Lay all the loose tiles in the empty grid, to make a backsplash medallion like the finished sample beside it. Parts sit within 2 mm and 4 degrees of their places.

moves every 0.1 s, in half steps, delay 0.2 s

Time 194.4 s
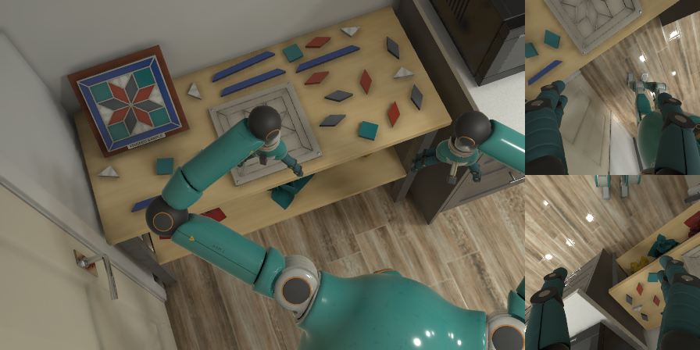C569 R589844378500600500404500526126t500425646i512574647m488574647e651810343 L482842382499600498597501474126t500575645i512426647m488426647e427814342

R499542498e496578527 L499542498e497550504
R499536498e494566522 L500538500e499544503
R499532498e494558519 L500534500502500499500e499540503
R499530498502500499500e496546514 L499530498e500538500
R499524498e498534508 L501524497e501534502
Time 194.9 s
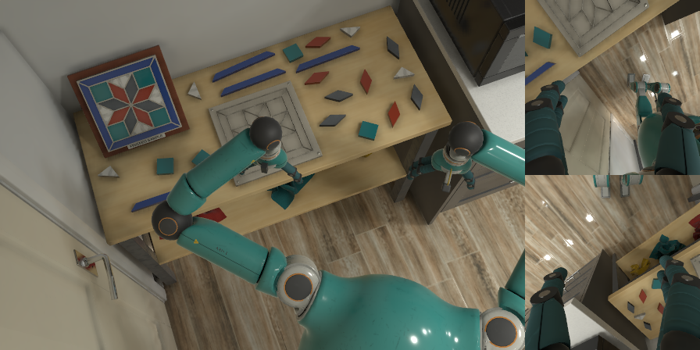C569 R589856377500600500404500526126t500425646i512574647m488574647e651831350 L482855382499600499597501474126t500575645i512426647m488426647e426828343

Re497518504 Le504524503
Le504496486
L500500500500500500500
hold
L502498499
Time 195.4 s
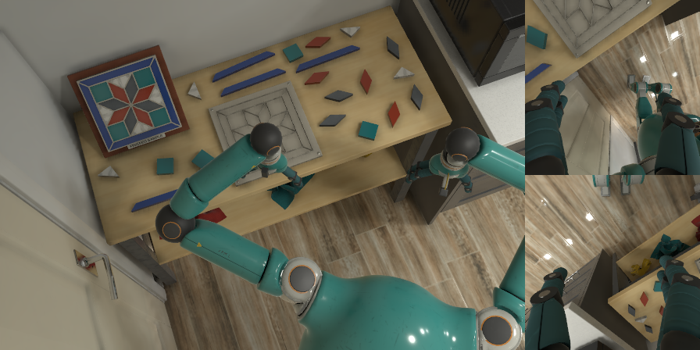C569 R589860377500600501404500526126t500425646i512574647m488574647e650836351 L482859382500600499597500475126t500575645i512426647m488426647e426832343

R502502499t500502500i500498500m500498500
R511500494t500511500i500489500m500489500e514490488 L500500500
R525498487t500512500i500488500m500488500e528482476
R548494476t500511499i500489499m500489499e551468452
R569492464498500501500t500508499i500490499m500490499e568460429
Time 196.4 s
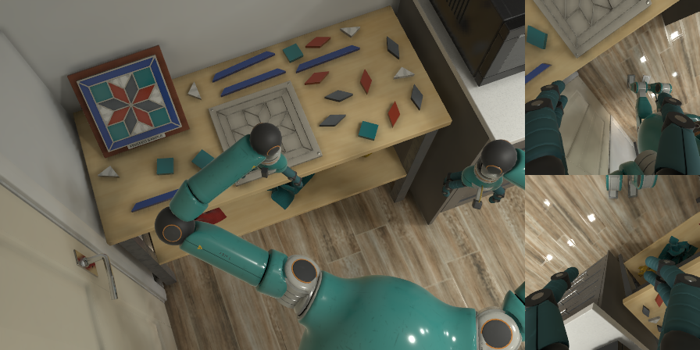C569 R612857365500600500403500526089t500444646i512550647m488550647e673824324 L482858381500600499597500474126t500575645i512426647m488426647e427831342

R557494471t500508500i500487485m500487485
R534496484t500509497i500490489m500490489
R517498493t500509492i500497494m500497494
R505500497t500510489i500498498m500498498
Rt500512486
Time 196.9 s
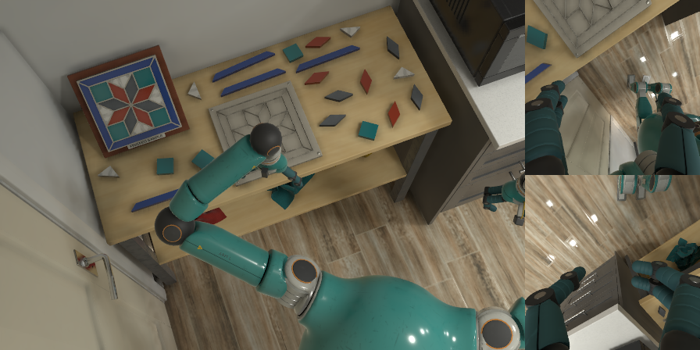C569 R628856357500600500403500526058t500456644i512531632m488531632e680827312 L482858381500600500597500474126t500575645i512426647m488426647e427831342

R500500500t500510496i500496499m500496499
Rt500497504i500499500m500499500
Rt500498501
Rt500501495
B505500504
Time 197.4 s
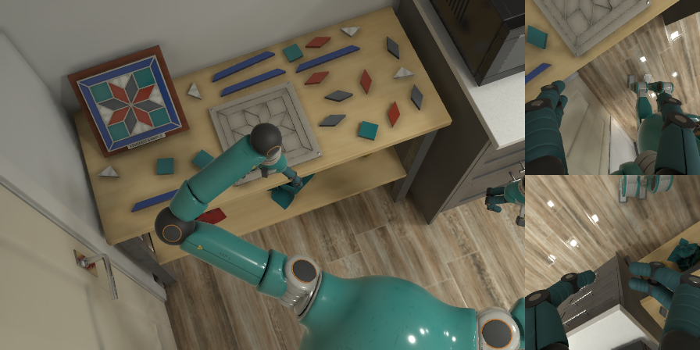C569 R629856357500600500403500526045t500466636i512529630m488529630e680827311 L482858381500600499597500474126t500575645i512426647m488426647e427831342

Rt500504497i500496499m500496499 B517500514
Rt500498500i500501500m500501500 B531500525
Rt500501499i500501500m500501500 B544501535
Rt500500499 B553502542
B560502548
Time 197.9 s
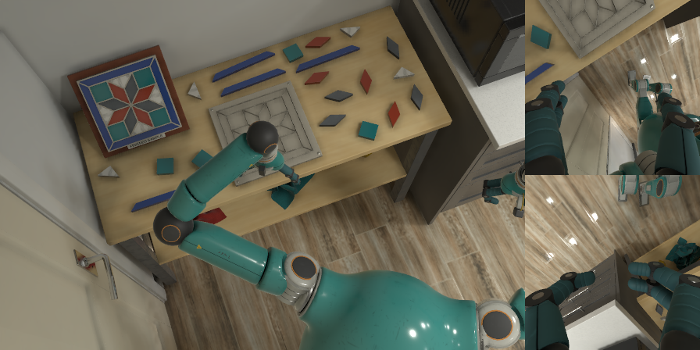C569 R627855369500600500402500521042t500468630i512528630m488528630e680827331 L479858386500600500598500479126t500575645i512426647m488426647e425831345

B562502550
B562502550
B557502547
B550502541
B540501532
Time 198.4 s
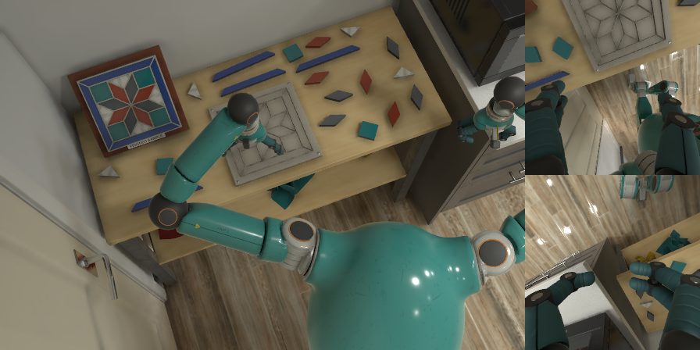C569 R614856414500600500400500503043t500469629i512529630m488529630e674827386 L466858404500600499600500497126t500575645i512426647m488426647e420831353

B527500522
B513500511
hold
hold
hold
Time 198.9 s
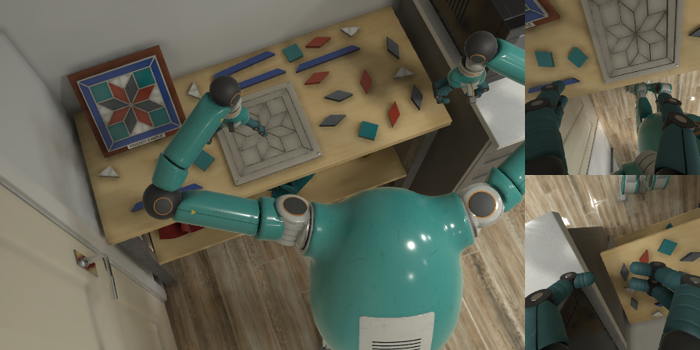C569 R605856435500600499400500495043t500469629i512529630m488529630e668827408 L458859412500600499600500506126t500575645i512426647m488426647e418831357

hold
hold
hold
hold
hold
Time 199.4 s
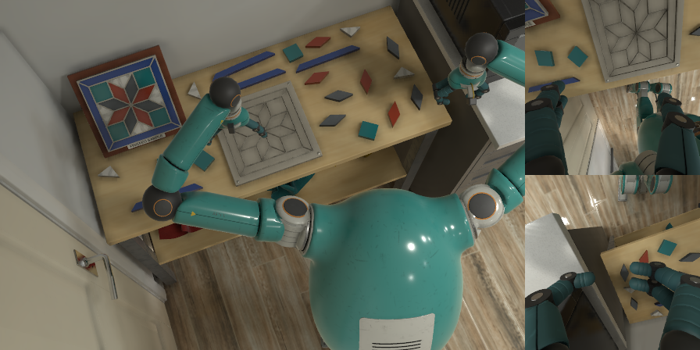C569 R605856434500600500400500495043t500469629i512529630m488529630e668827407 L458858411500600499600500506126t500575645i512426647m488426647e418831356

hold
Le503490489
hold
Le507482487
Le510476481
Le514470476
Lt500498500i500502500m500502500e516468475
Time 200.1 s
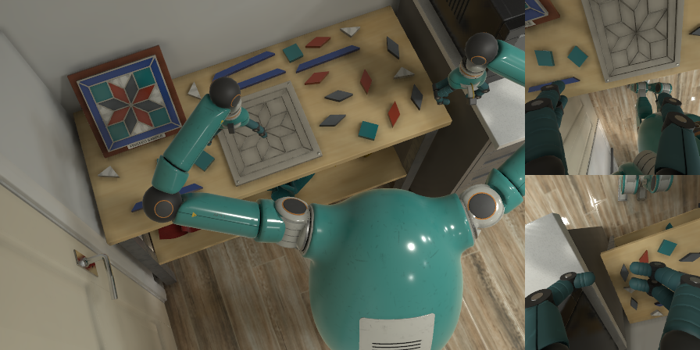C569 R605856434500600500400500495043t500469629i512529630m488529630e668826407 L458858411500600499600500506126t500575645i512426647m488426647e420827353

L502490504t500490500i500510500m500510500e517468481
L505478509502500499500t500488500i500512500m500512500e520466491
L509460516t500489500i500511500m500511500e530454497
L514440522t500492500i500511500m500511500e543438504
L518422529t500494500i500511500m500511500e558426510
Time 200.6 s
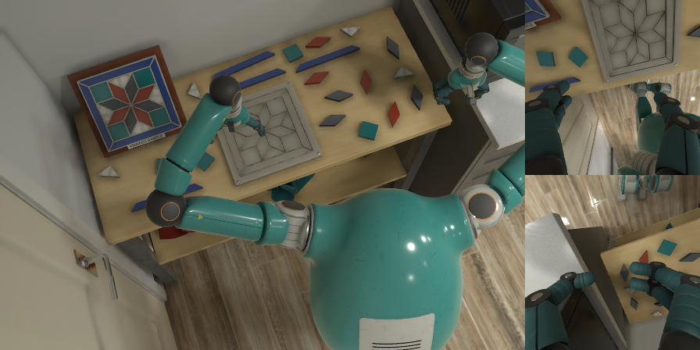C569 R605856434500600500400500495043t500469629i512529630m488529630e668827407 L458855413500600500600500506111t500565646i512436647m488436647e425817350

L521410534t500494500i500511500m500511500
L522408536t500494500i500511500m500511500
L521414534t500493499i500511496m500511496e556456536
L517430527t500493499i500511492m500511492e542472534
L511450519t500492499i500512486m500512486e530482527
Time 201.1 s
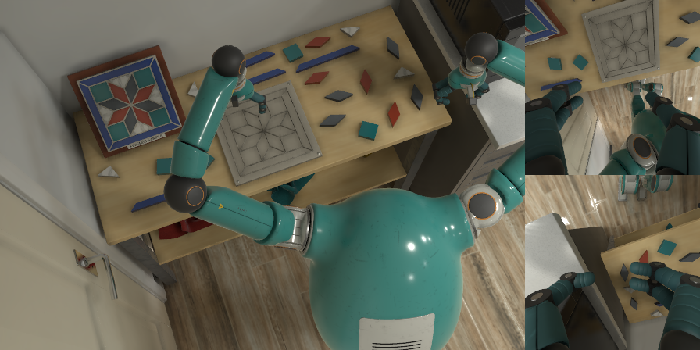C569 R605856434500600500400500495043t500469629i512529630m488529630e668827407 L463833421500600500600500506086t500555646i512452647m488452647e442799356

L507468512t500491497i500512487m500512487e517492518
L503484505t500491494i500511491m500511491e503500514
L499494503t500491491i500510496m500510496e498502505
Lt500487487i500503499m500503499e498502501
Lt500489490i500504500m500504500
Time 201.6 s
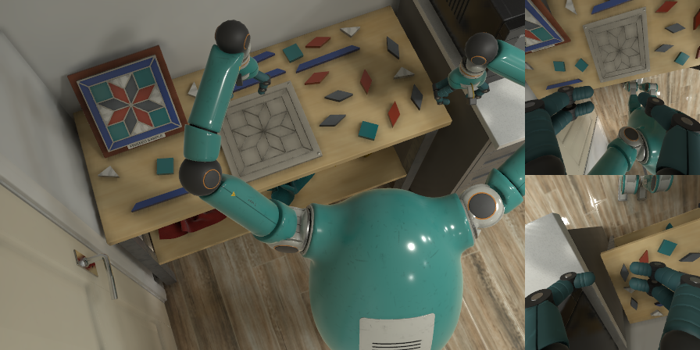C569 R605856434500600500400500495043t500469629i512529630m488529630e668826407 L466823425500600500600500506054t500542641i512471631m488471631e446797361

Lt500491493
Lt500494498
Lt500500502
Lt500504503
Lt500498500 B500503500
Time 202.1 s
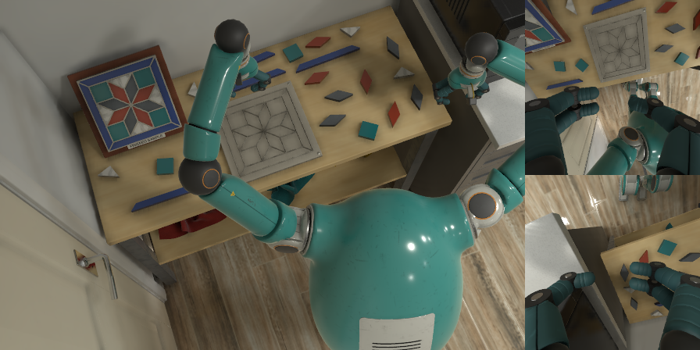C569 R605856434500600500400500495043t500469629i512529630m488529630e668827407 L466823425500600500600500506035t500527629i512476631m488476631e446797361

Lt500496498 B502508500
B504516500
B506523500
B508528500
B509531500
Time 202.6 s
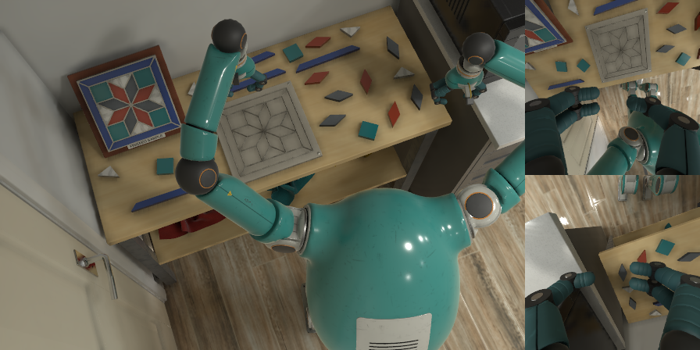C569 R601856435500600500400500495043t500469629i512529630m488529630e662827408 L461823426500600500600500506033t500526630i512476631m488476631e440797362

B509533500
B508532500
B507530500
B506525500
B505519500
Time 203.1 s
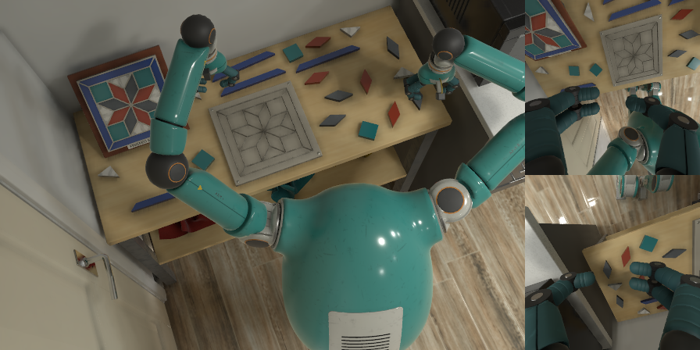C569 R583856439500600500400500495043t500469629i512529630m488529630e645827412 L444823430500600500600500506032t500525629i512476631m488476631e423797365

B503511500
B502505501
B502505507
B505511518
B508519531
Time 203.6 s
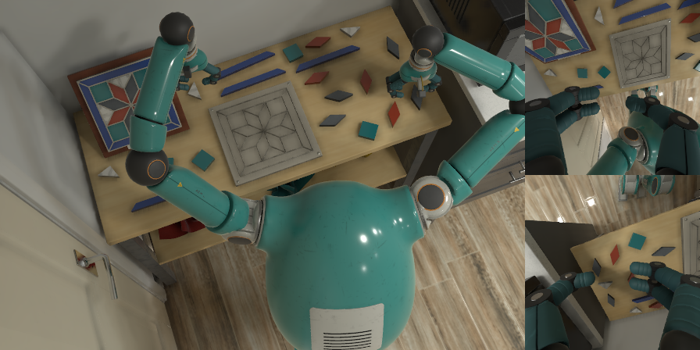C569 R576856440500600500400500494043t500469629i512529630m488529630e638827414 L436823431500600500600500506032t500525629i512476631m488476631e416797366

B510526540
B512531547
B512534550
B512534551
B512531547
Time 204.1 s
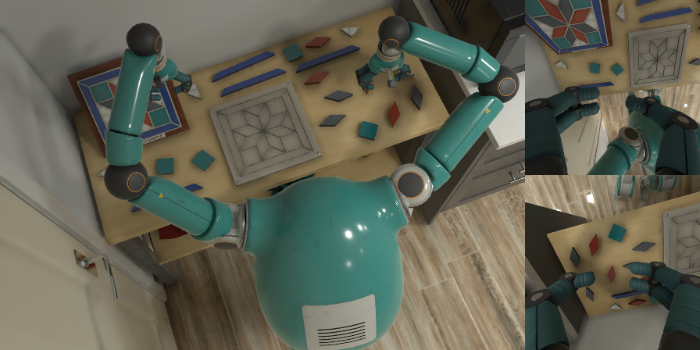C569 R549856450500600500402500481043t500469629i512529630m488529630e611827434 L412823422500600500598500520032t500525629i512476631m488476631e399797353

B510526541
B508520532
B505513521
hold
hold
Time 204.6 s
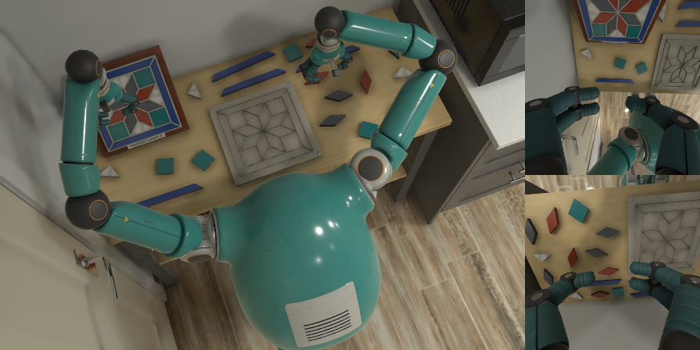C569 R516856456501600500406500466043t500469629i512529630m488529630e584827449 L385823408500600500594500534032t500525629i512476631m488476631e384797340

hold
hold
hold
hold
hold
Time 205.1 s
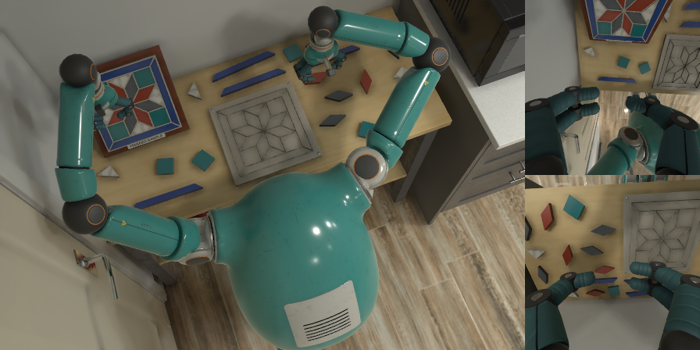C569 R516856456500600500406500466043t500469629i512529630m488529630e584827449 L385823407500600500594500535032t500525629i512476631m488476631e385797340

hold
R513508502500504500500
R530520504500508500500
R555534509500512500500
R577546512500518500500
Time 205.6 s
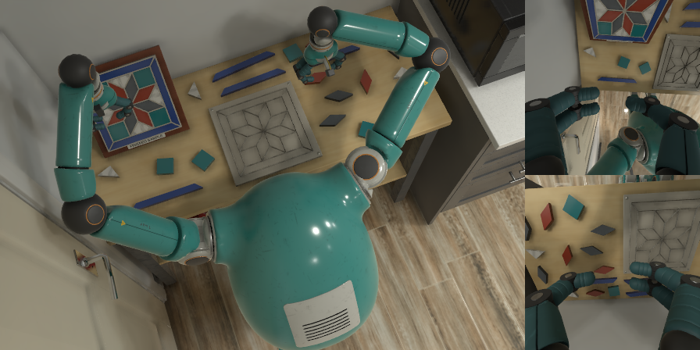C569 R517857457500600500405500468043t500469629i512529630m488529630e587828447 L384823407500600500594500535032t500525629i512476631m488476631e385797340

R594558514500522500500
R605564518500524500500
R610566518500526500500
R612568517500528500500
R612568517500526500500
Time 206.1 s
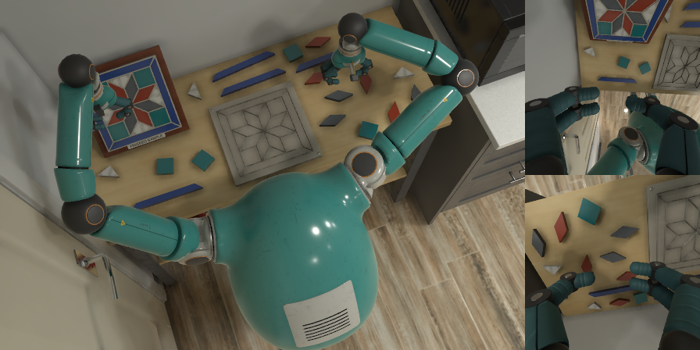C569 R540871461500600500401500486043t500469629i512529630m488529630e607834428 L384823407500600500594500535032t500525629i512476631m488476631e384797340

R610568518502526499500e538506415
R610568518502526499500
R608568518502526499500
R604570516502526499500
R594570514502524499500
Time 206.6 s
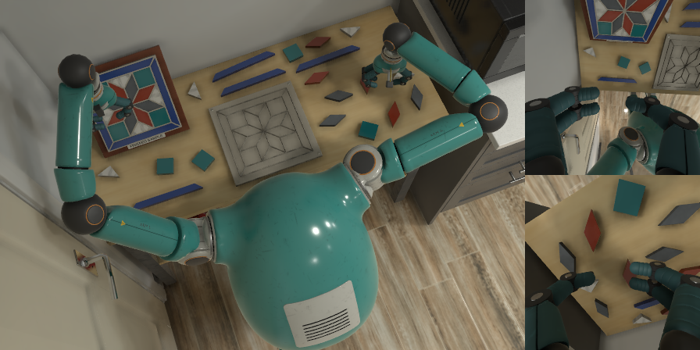C569 R570890466499600500401499510043t500469629i512529630m488529630e617835406 L384823407500600500594500535032t500525629i512476631m488476631e384797340

R575566512499518498500
R553558510499512498500e503504494
R531540506502508499500
R515520503
hold
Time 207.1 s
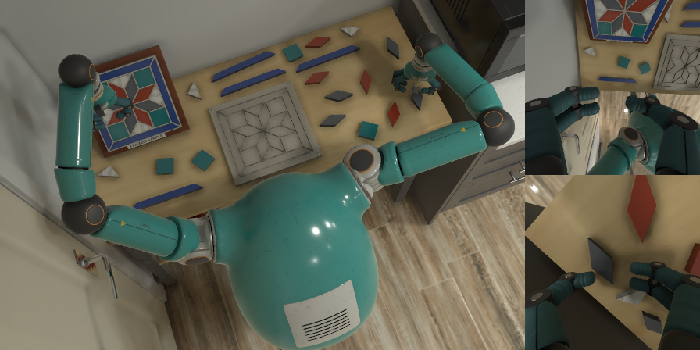C569 R590907469500600499404500527043t500469629i512529630m488529630e619834401 L384823407500600500594500535032t500525629i512476631m488476631e384797340

hold
hold
hold
hold
R504510495t500506500i500495500m500495500
R507520492
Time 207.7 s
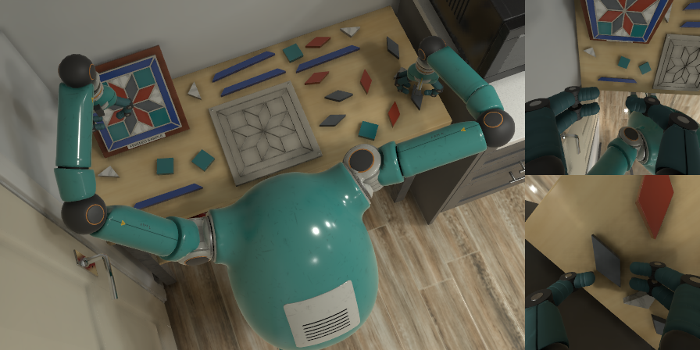C569 R591908469500600500404500528043t500469629i512529630m488529630e619834401 L384823407500600500594500535032t500525629i512476631m488476631e385797340

R505516493498498501500
R501508497t500503500i500495500m500495500
R498502501500500500500i500495500m500495500
Rt500502500i500495500m500495500
Rt500497500i500495500m500495500
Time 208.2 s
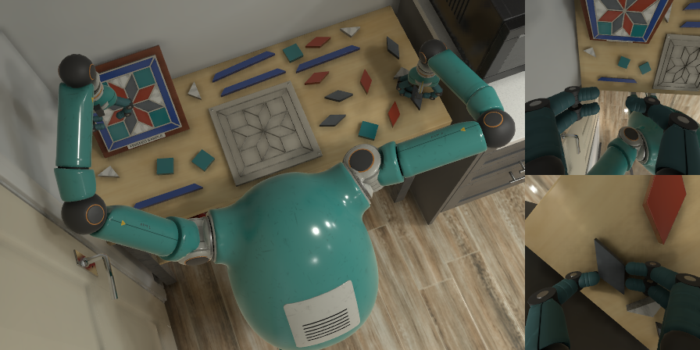C569 R592911468500600500404500527030t500475629i512522630m488522630e619834401 L384823407500600500594500535032t500525629i512476631m488476631e385797340

Rt500499500i500499500m500499500
Rt500502498i500499499m500499499
Rm500499499
Rt500505499i500497499m500497499
R500494500
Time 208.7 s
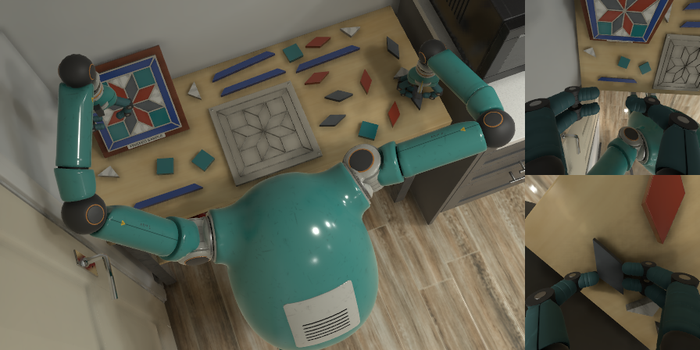C569 R592911468500600500404500527028t500475629i512520630m488520630e619834401 L384823407500600500594500535032t500525629i512476631m488476631e385797340

R497486499
R496472500
R490460499
R471458497
R448466497500502500500
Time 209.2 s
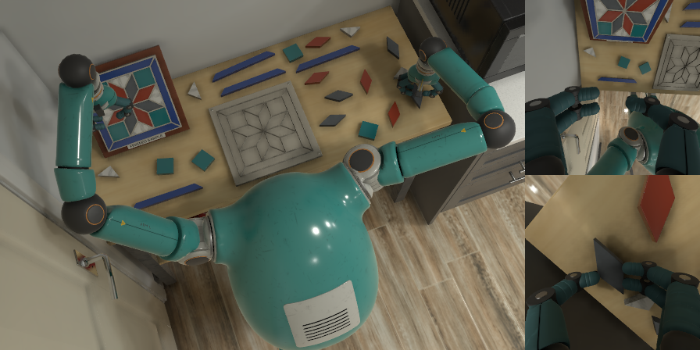C569 R591906468500600500404500527028t500475630i512520631m488520630e619834400 L384823407500600500594500535032t500525629i512476631m488476631e385797340

R418478492
R392488486500504500500
R376496481498506501500e486510562
R369498478498506501500e480514577
R368500474500504500500
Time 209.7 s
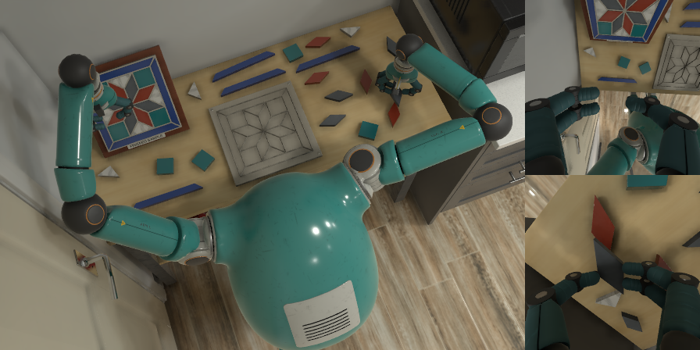C569 R568901465500600500405500530028t500475630i512520631m488520630e617834409 L384823407500600500594500535032t500525629i512476631m488476631e385797340

R367500470500504500500
R369500464498506501500
R372500463498506501500
R375500459498506501500
R374500457e403506601
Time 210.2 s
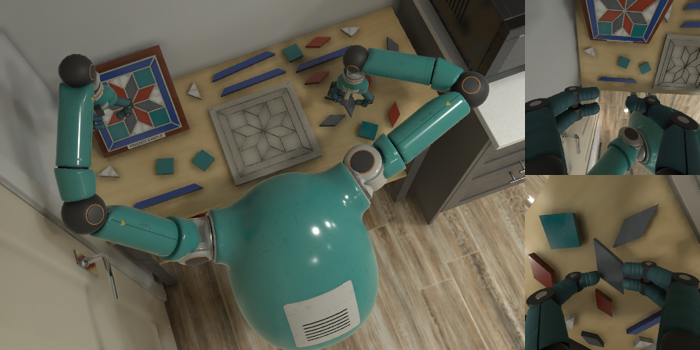C569 R533900456501600500406501534028t500475630i512520631m488520630e604837435 L384823407500600500594500535032t500525629i512476631m488476631e385797340

R375500454500506500500e388502595
R376500449500506500500e375498584
R376500445498506501500
R378500444499506503500
R387504443501504502500
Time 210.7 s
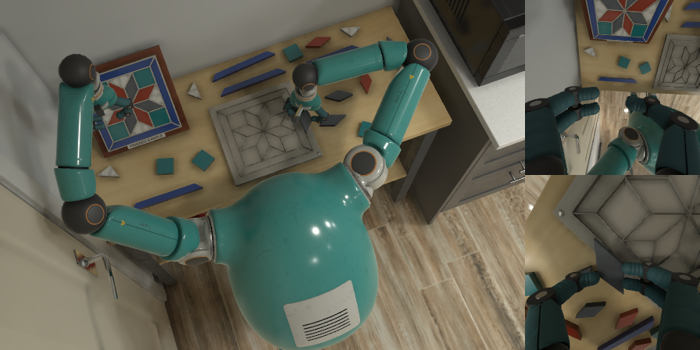C569 R499900443501600500408501539028t500475630i512520631m488520630e572838459 L384823407500600500594500535032t500525629i512476631m488476631e385797340

R400506445500504500500
R420510455e397500511
R442514465499502503500e428500503
R466512480499502503500
R484506491
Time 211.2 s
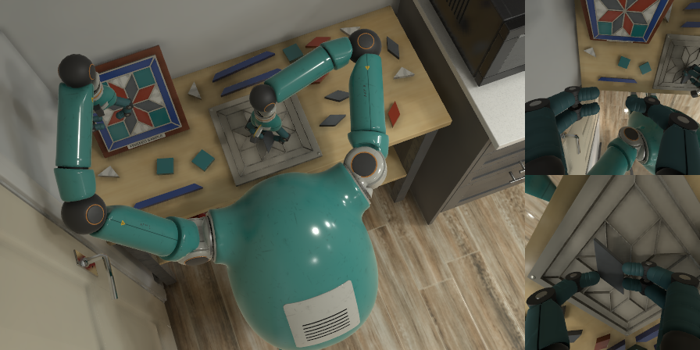C569 R475903430500600500409500542028t500475630i512520631m488520630e541838465 L384823407500600500594500535032t500525629i512476631m488476631e385797340

hold
hold
hold
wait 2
R501506502
R500512504
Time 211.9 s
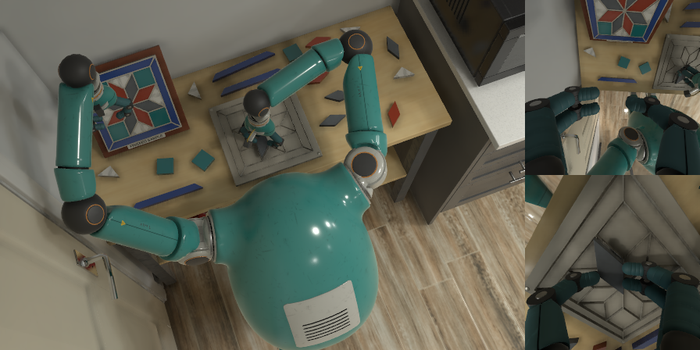C569 R473903429500600500409500542028t500475630i512520631m488520630e538839465 L384823407500600500594500535032t500525629i512476631m488476631e385797340

R500518504
R501518502
R502514499
R500508500
hold
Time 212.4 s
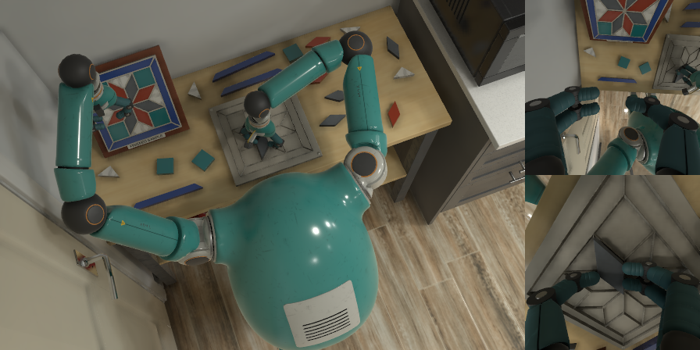C569 R473907429500600500409500542028t500475630i512520631m488520630e538841465 L384823407500600500594500535032t500525629i512476631m488476631e385797340

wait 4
R500502500t500502499i500498500m500499500
R500500500t500501500i500499500m500499500
R501492502t500498500i500502500m500502500
R507482508t500497500i500503500m500503500
R517478523502502499500t500495500i500507500m500506500
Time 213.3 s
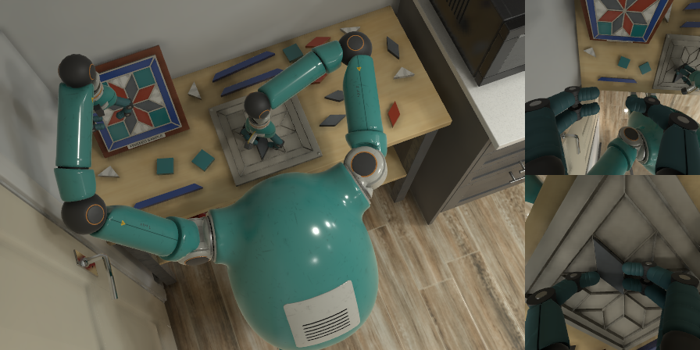C569 R473908429500600500409500542028t500475630i512520631m488520631e538842465 L384823407500600500594500535032t500525629i512476631m488476631e385797340

R530478543502504499500t500495500i500508500m500508500
R548484567500508500500
R564494588500510500500
R575500600500512500500e606498481
R578500605500512500500
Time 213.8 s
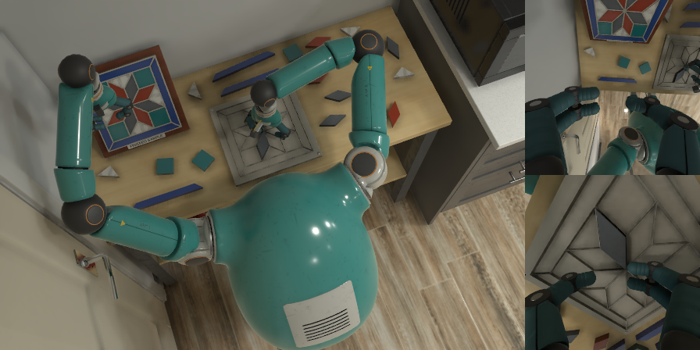C569 R481903441500600500411500546042t500469630i512528631m488528631e555840464 L384823407500600500594500535032t500525629i512476631m488476631e384797340

R580500609500514500500t500501500
R580502609502514499500
R574506603502512499500
R569514592502510499500
R554522573502508499500
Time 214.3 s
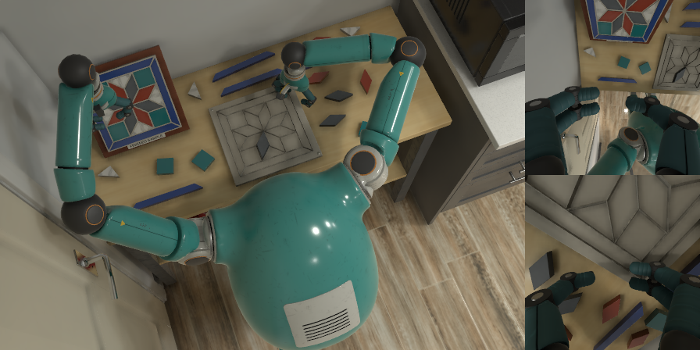C569 R502903470500600500417500556043t500470630i512529631m488529631e577842457 L384823407500600500594500535032t500525629i512476631m488476631e384797339

R540526553502506499500
R523522530500504500500
R510512515
hold
R500502500
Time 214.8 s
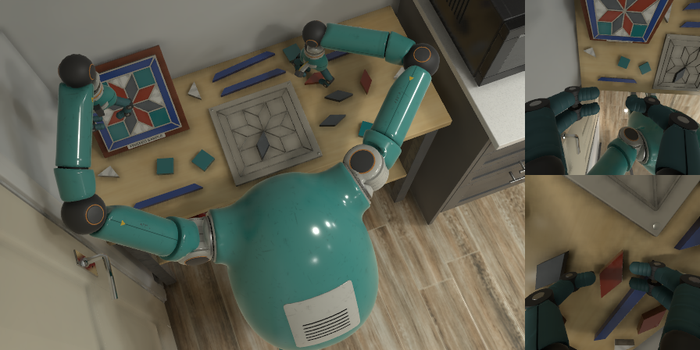C569 R513908485500600499421500561042t500470630i512529631m488529631e582844456 L384823407500600500594500535032t500525629i512476631m488476631e384797339

hold
R500500500
hold
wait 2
R505508502500506500500t500506500i500495500m500495500
R508516502502510499500
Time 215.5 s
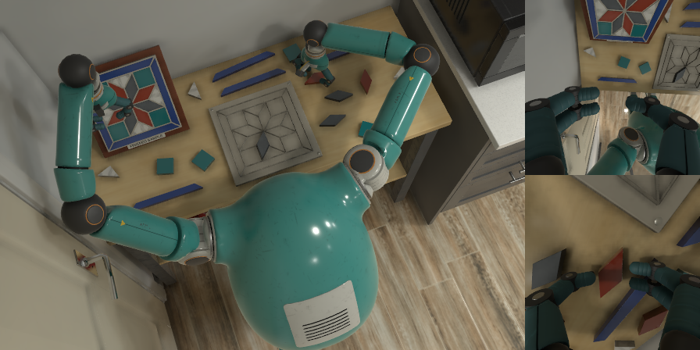C569 R514909485500600500421500561042t500470630i512529631m488529631e582844456 L384823407500600500594500535032t500525629i512476631m488476631e384797340

R508514502500508500500i500495500m500495500
R501506502i500495500m500495500
Rt500502500i500495500m500495500e496492500
R496500502i500495500m500495500
Rt500498500i500499500m500499500
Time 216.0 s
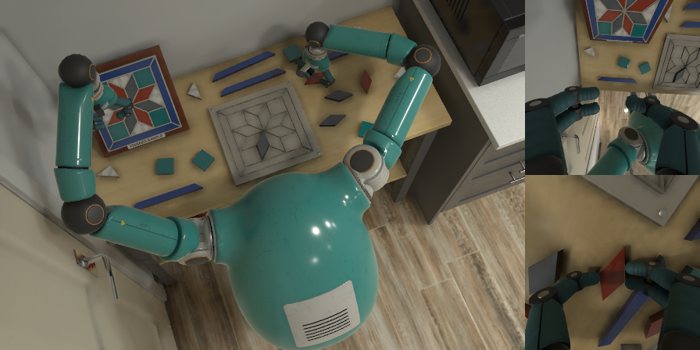C569 R514911485500600500424500565030t500476630i512522631m488522631e582845455 L384823407500600500594500535032t500525629i512476631m488476631e385797340

Rt500501498i500499499m500499499
Rt500502498i500498499m500499499
hold
Rt500504499i500497499m500497499
R500496500
R500486500
R499472498502500499500m500497499
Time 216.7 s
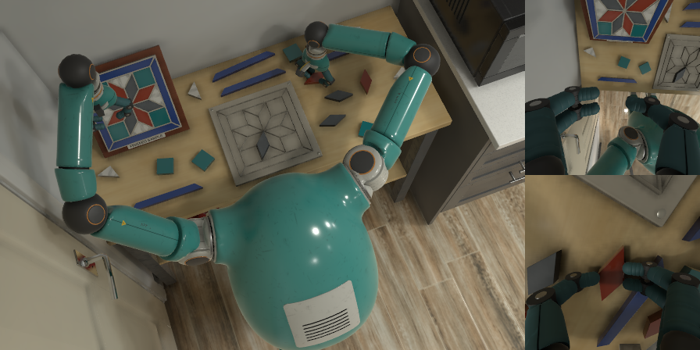C569 R514911486500600500424500565028t500475630i512520630m488521630e582844455 L384823407500600500594500535032t500525629i512476631m488476631e385798340

R494462494i500496499
R482460480500496500500
R468466463500492500500
R450478441500488500500
R434488425500484500500
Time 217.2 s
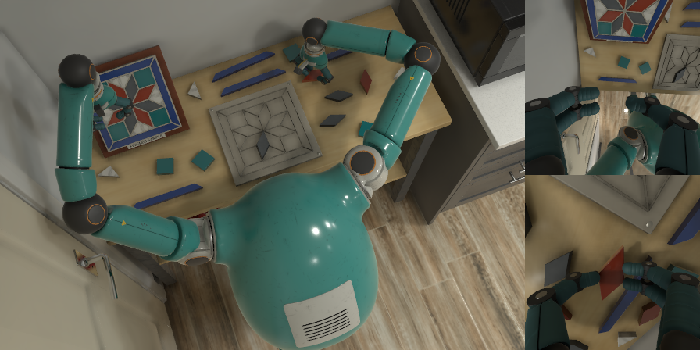C569 R511902481500600501422500563028t500475630i512520631m488520630e581841455 L384823407500600500594500535032t500525629i512476631m488476631e385798340

R423494412498482501500
R420498407497480499500e433492527
R423502410499482498500e430492527
R431508419500484500500e430496522
R445512437498486501500
